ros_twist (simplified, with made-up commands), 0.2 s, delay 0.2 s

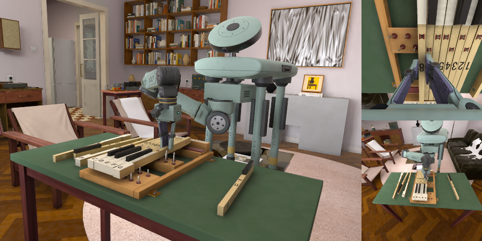R 591 24 970, -5 -1 -100, 16 -99 0, 14. Base. Camera 1246 670 1229, -73 -66 -18, -67 74 4

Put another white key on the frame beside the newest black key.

twist: {linear: {x: 0.000, y: 0.000, z: -0.003}, angular: {x: 0.03, y: 0.01, z: 0.00}}
gripper: {position: 0.024}
cmd_vel: {linear: {x: 0.000, y: 0.000}, angular: {z: 0.00}}
